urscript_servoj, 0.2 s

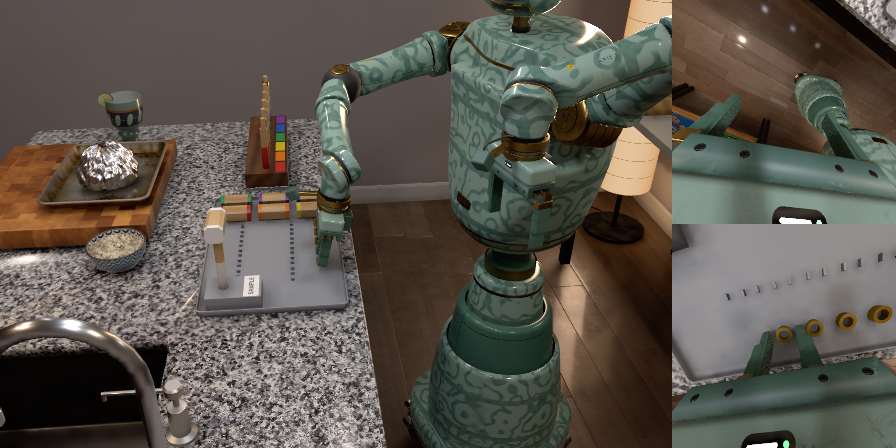R joints 87 2 -103 75 101 -91 121, 501 24 24, 19 -6 -98, -28 -96 1, 32. L joints 18 135 -13 127 153 -82 41, 297 402 273, 0 0 -100, 0 -100 0, 110. Torso joints 384. Base. Camera 869 1189 837, -28 -81 -52, -94 34 -2
servoj([1.5260, 0.0357, -1.7972, 1.3175, 1.7629, -1.5855, 2.1064]) # right
rq_move(181) # right
servoj([0.3192, 2.3613, -0.2341, 2.2130, 2.6687, -1.4251, 0.7228]) # left
rq_move(0) # left
set_torso([0.384])
set_base([0.000, 0.000, 0.0000])

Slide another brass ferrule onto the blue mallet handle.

servoj([1.5170, 0.0361, -1.8000, 1.3127, 1.7509, -1.5768, 2.1009]) # right
set_base([0.000, 0.000, 0.0001])
